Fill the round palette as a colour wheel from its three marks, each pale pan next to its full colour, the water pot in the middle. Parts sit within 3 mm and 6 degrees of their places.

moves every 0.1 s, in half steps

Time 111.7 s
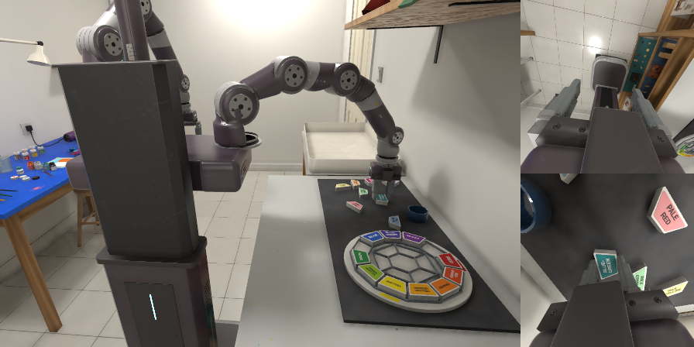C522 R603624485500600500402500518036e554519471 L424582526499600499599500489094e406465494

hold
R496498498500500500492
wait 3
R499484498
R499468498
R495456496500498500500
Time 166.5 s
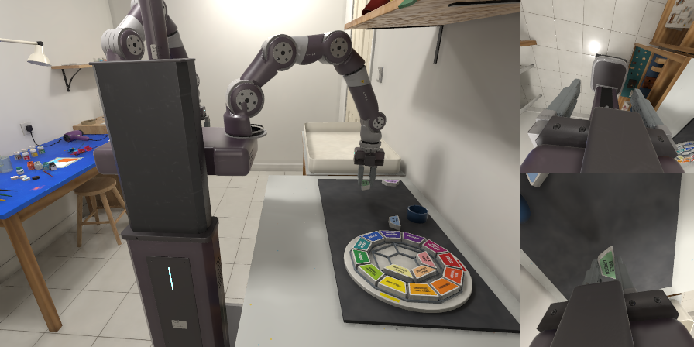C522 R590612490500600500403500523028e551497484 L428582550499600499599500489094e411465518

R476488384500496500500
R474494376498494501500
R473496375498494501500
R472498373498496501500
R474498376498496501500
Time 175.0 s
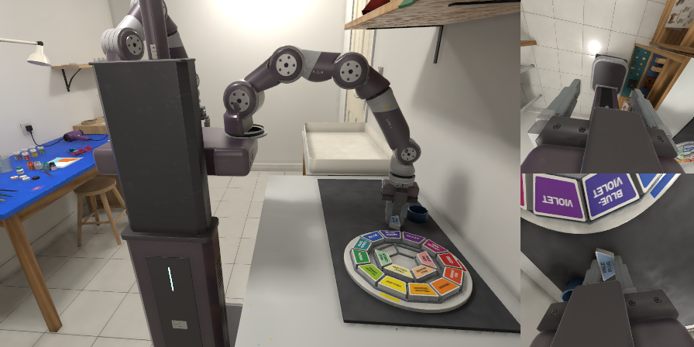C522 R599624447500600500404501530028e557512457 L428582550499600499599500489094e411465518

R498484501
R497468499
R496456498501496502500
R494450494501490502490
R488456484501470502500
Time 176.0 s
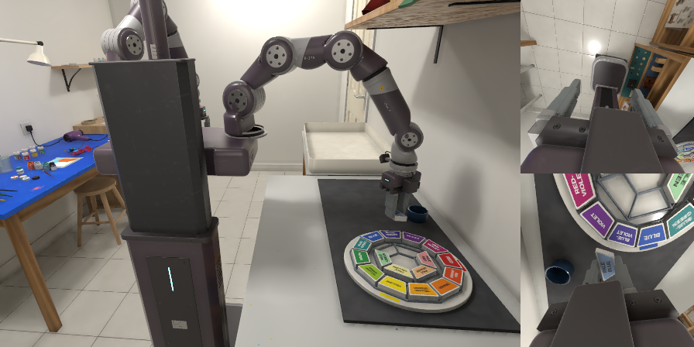C522 R592611435500600500410500457028e550500450 L428582550499600499599500489094e411465518

R470496445500404500500
R471498447500404500500
R471498447500404500500
R470498448500404500500
R470500448499406498500
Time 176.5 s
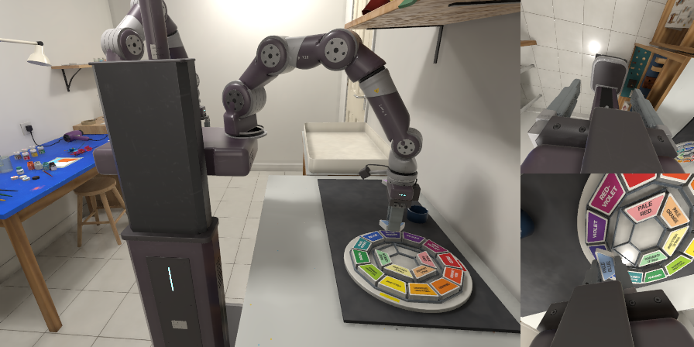C522 R584611420500600501481501402028e545499440 L428582550499600499599500489094e411465518

R474504452499414498500
R478508462500430500500
R483510471498446501500
R490510483497468499500
R494508494500486500500
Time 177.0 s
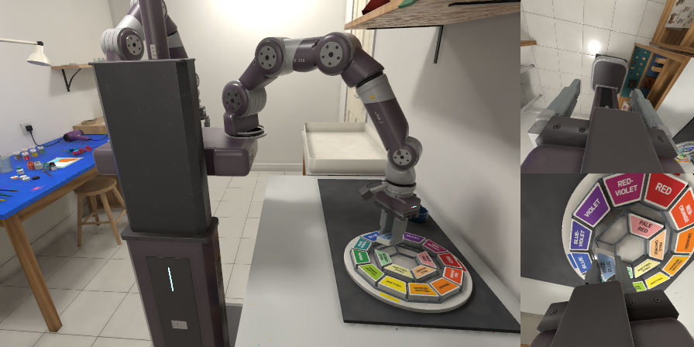C522 R579613410500600500538500408028e543502434 L428582550499600499599500489094e411465518

R497504499500496500500
hold
hold
hold
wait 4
R498508501
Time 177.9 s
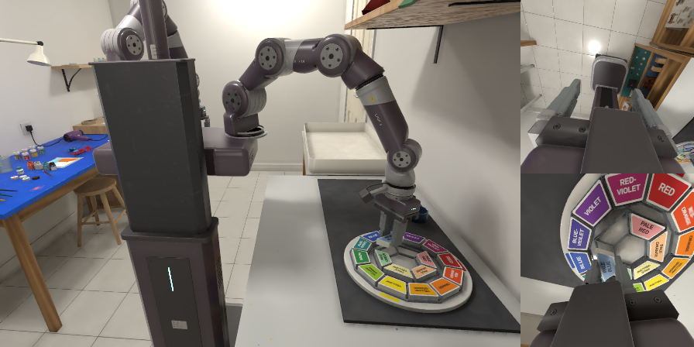C522 R579614410500600500540500408028e543502434 L428582550499600499599500489094e411465518

R498518501
R499522503
R499522503
R498516501
R498510501
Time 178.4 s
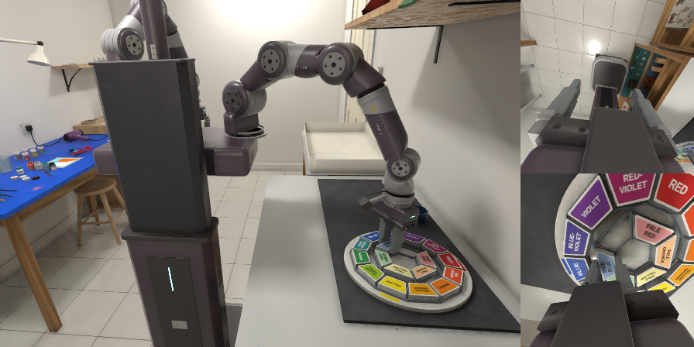C522 R579620410500600500540500408028e545507433 L428582550499600499599500489094e411465518

R498506501
R498502501500498500510
hold
hold
hold
hold
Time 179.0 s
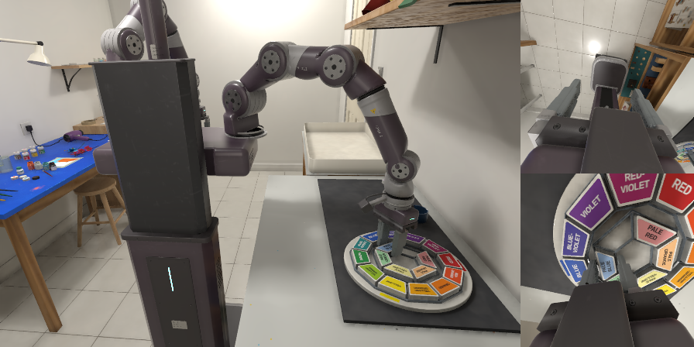C522 R579621410500600500541500409038e545508433 L428582550499600499599500489094e411465518

R498488501
R498476501
R499466505500502500500
R504462514499504498500
R515466538499506498500
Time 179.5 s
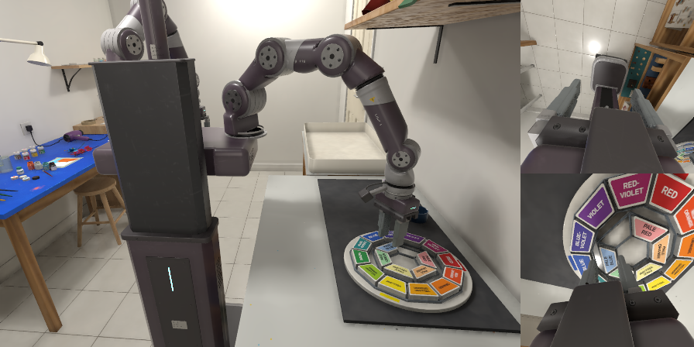C522 R580614412501600499539499408038e544503435 L428582550499600499599500489094e411465518

R527474565499512498503
R537484594501518497500
R544490615500520496500
R548494622500522496500
R548498622500522496500
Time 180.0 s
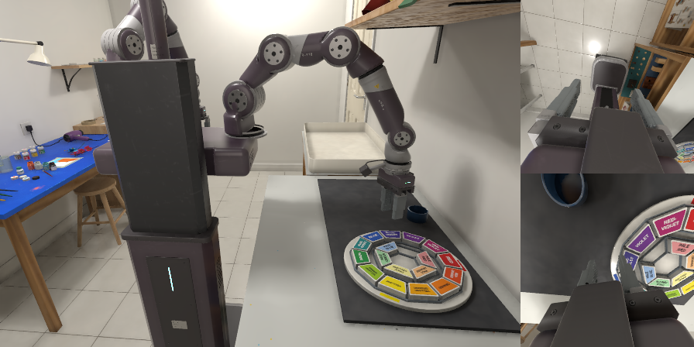C522 R592611441504600498522497402041e549498452 L428582550499600499599501489094e411465518

R550500621501522495500
R550498621501522495500
R550498621500522493500
R550498621502522492500
R549500624503522494500
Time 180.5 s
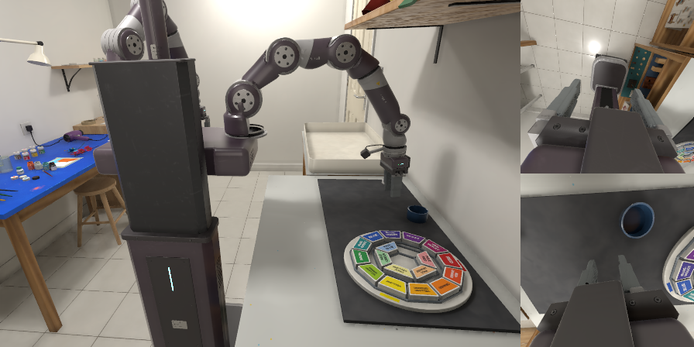C522 R607611474509600497500497400041e555501473 L428582550499600499599500489094e411465518

R551498623501522495500
R550498621501522495500
R550500621503522494500
R551504619503522494500
R545508608503520494500
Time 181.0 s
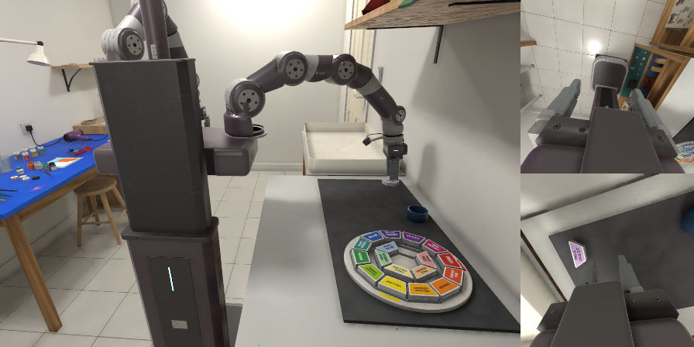C522 R620611508512599495479498402041e558514493 L428582550500600499599500489094e411465518

R535514588503516494500
R527516565503510494500
R518516538502506496500
R509514516
R503510505
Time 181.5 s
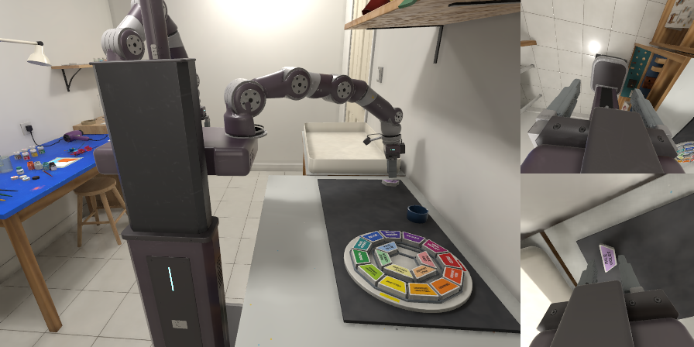C522 R626616521514599495472499404041e559529501 L428582550499600499599500489094e411465518

hold
hold
hold
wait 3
R497496495
hold
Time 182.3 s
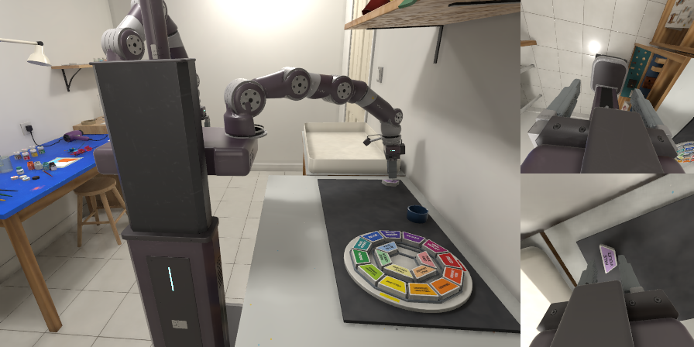C522 R626616520514599496472500404041e559530501 L428582550499600499599500489094e411465518

hold
R497498499
hold
R496504498
R494512494500502500500
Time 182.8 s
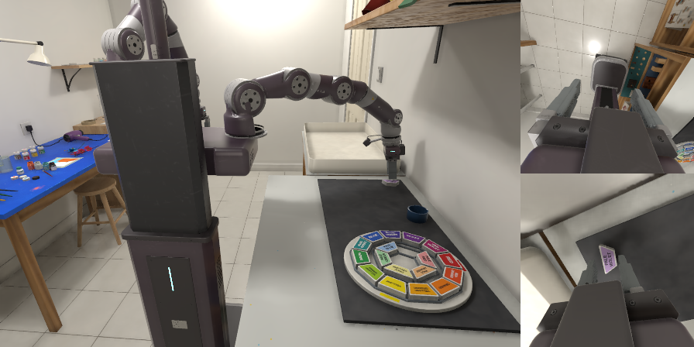C522 R626617520514599496472500404041e559530501 L428582550499600499599500489094e411465518

R493522492
R494528494
R496526498
R499512498
R496504498
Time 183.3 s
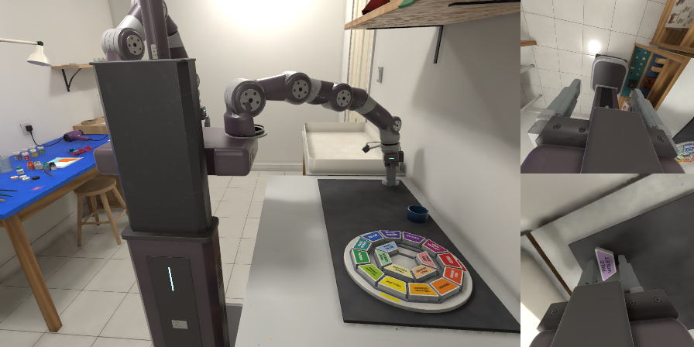C522 R626623519514599495471500404041e559535501 L428582550499600499599500489094e411465518

hold
hold
hold
R499498498502500499482
hold
R497496499
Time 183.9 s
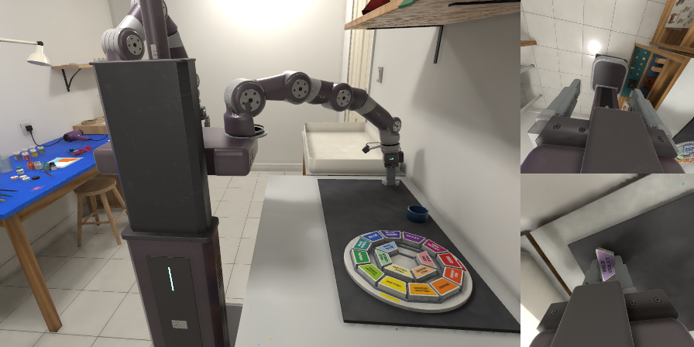C522 R625624519514599496471500404028e559535500 L428582550499600499599500489094e411465518

hold
hold
R499496498500500500492
hold
R496498498
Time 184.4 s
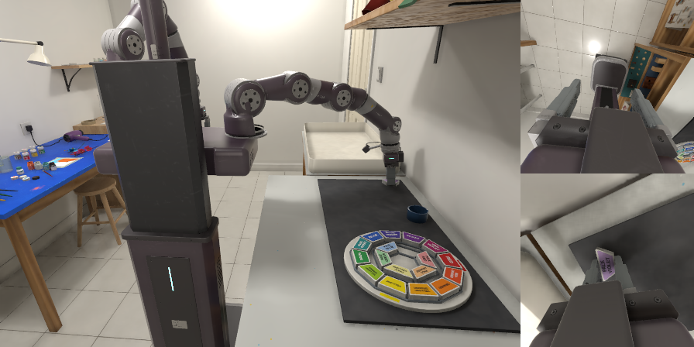C522 R626623520514599496471500404028e559535501 L428582550499600499599500489094e411465518

R496498498
R497490499
R497476499
R497462495
R495454491
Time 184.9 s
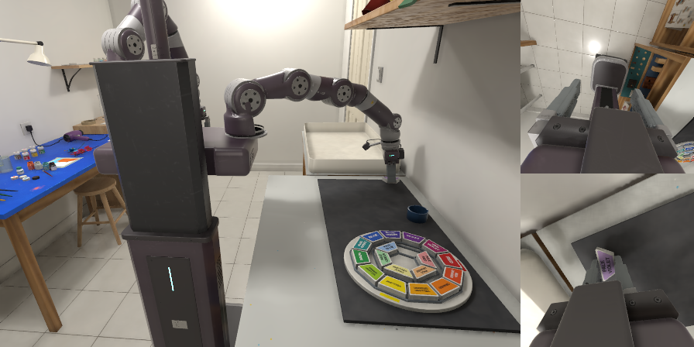C522 R625619519515599496471500404028e559530500 L428582550499600499599500489094e411465518

R489454474498502501490
R481460444498506501500
R474472416500508500500
R465482393500510500500
R460490380500510500500
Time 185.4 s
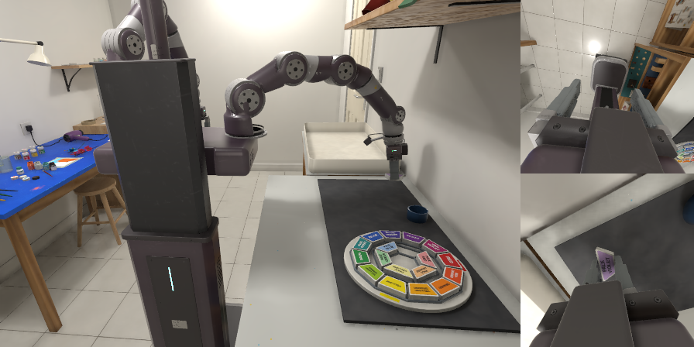C522 R620611502515599495466500406028e558512491 L428582550499600499599500489094e411465518

R460494375499510503500
R460496375499512503500
R459498374498512501500
R460498375498512501500
R462498376498512501500
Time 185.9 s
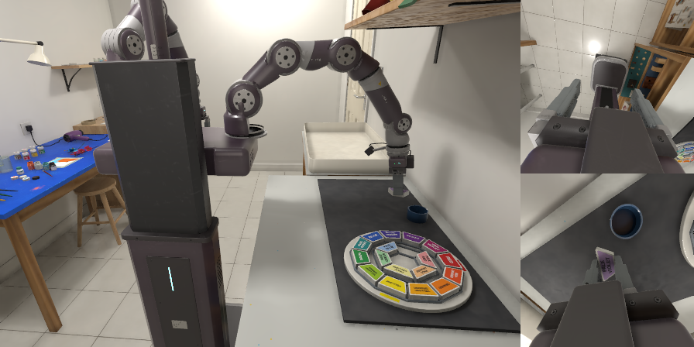C522 R611611472514599494458501409028e555502472 L428582550499600499599500489094e411465518

R461498374498512501500
R461500377498510501500
R461498374497510499500
R461498374497512499500
R463500378500512500500
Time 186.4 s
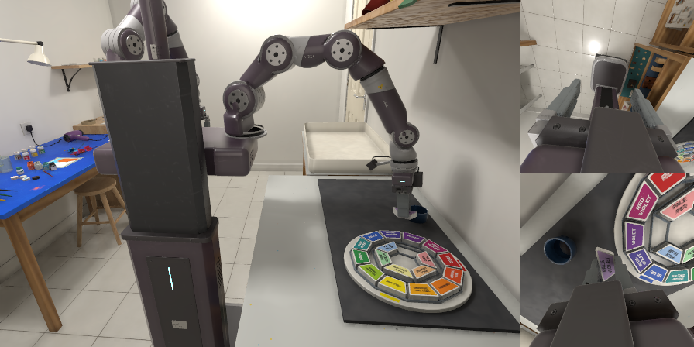C522 R599610434513599492447500415028e550500452 L428582550500600499599500489094e411465518

R465504384500510500500
R469506400498510501500
R476510419497508499500
R482510446497504499500
R490510471
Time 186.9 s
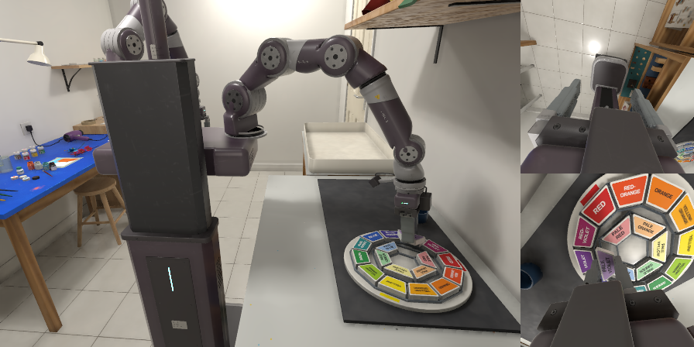C522 R591613409512599491441500419028e545503438 L428582550500600499599500489094e411465518

R496508489
R498504497500502500500
hold
hold
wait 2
R499498503
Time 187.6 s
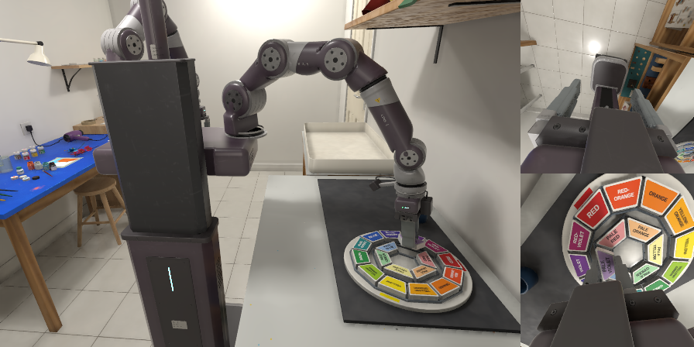C522 R591614408512599491440500420028e546505437 L428582550499600499599500489094e411465518

R500498504
hold
hold
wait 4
R496508505
R496518505500498500500
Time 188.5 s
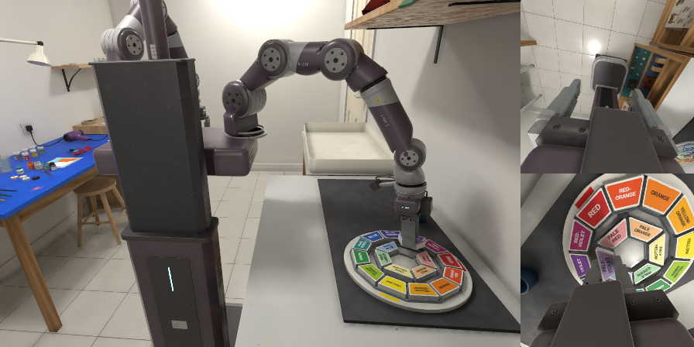C522 R591614408512599491440500420028e546505437 L428582550499600499599500489094e411465518

R498520504
R497520502
R497516502
R498510501
R498506501
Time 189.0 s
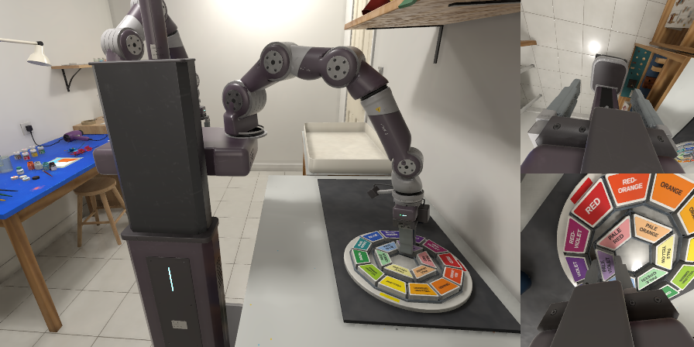C522 R591620409512599491441500419028e547509436 L428582550499600499599500489094e411465518

R498502501500500500510
hold
R498498501
hold
hold
hold
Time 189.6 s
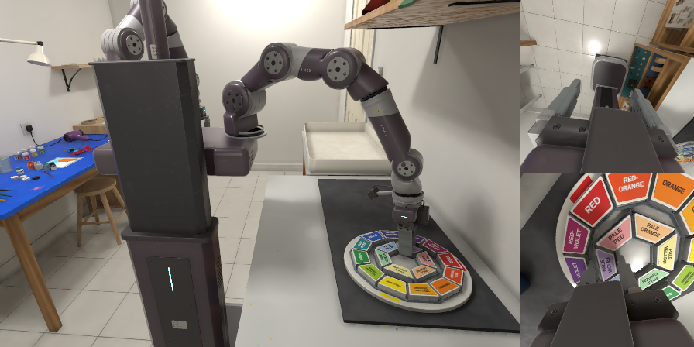C522 R591621409512599491441500419038e547510436 L428582550499600499599500489094e411465518

R497486499
R498474501
R500466504
R504462511500500500518
R518468531502500503500
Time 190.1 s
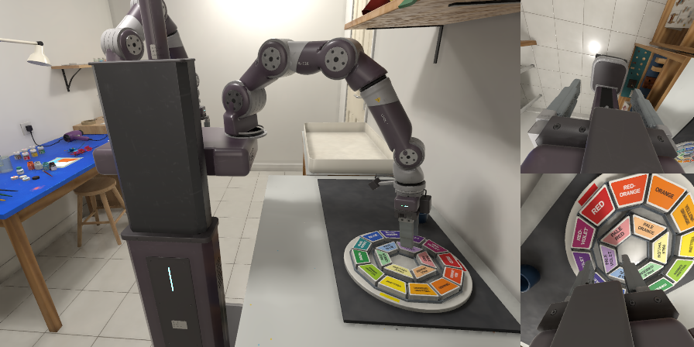C522 R592613411512599491441500419056e546504438 L428582550499600499599500489094e411465518

R531474554503500505523
R546484575504500507500
R558490591506500506500
R559496597506500506500
R558498598507500508500
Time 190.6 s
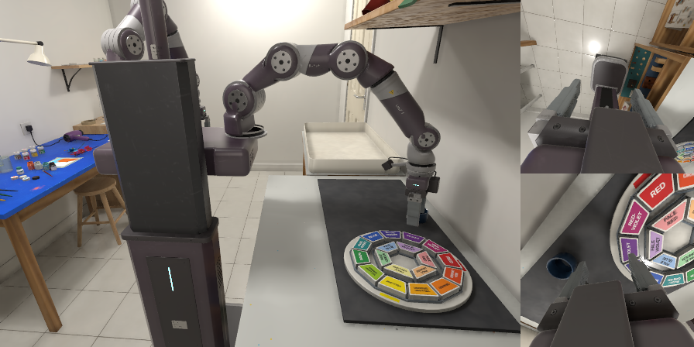C522 R607610434505600495441499419075e554506450 L428582550499600499599500489094e411465518

R557500597507500508500
R553504587506500506500
R544508571505500504500
R532510555504500502500
R518508531
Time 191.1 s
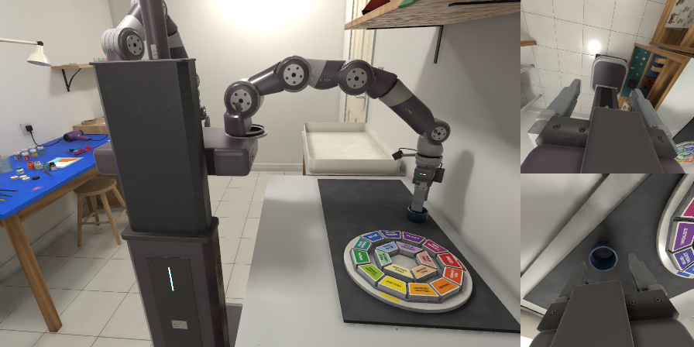C522 R619613454500600499441499419075e561517462 L428582550499600499599500489094e411465518

R507506512
R502502503502498499500
hold
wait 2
R497498499
R496498498
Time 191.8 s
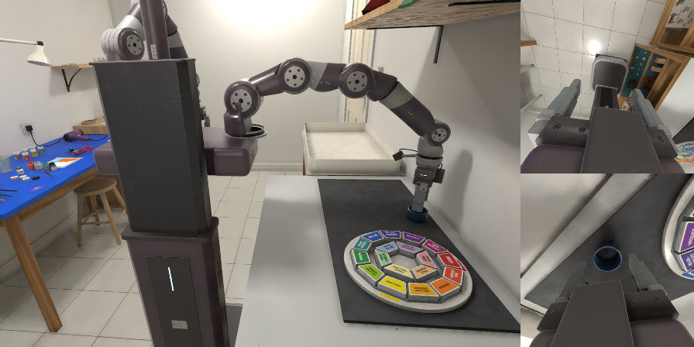C522 R620614454500600499442500419075e562519463 L428582550499600499599500489094e411465518

R496498498
hold
hold
R496510500
R495520499
R496528498
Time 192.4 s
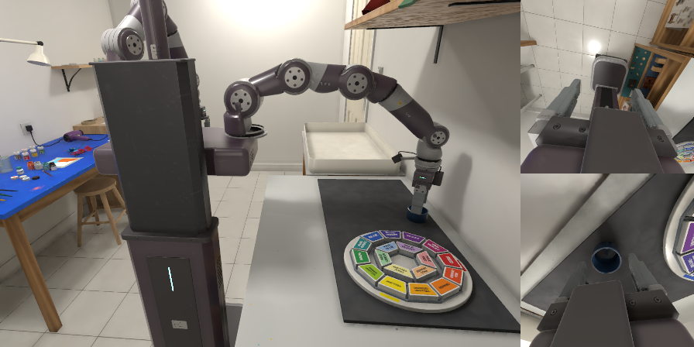C522 R619616454500600500441500419075e562521462 L428582550499600499599500489094e411465518

R497528499502500499500
R496520500
R498508501
R498500501500500500500
hold
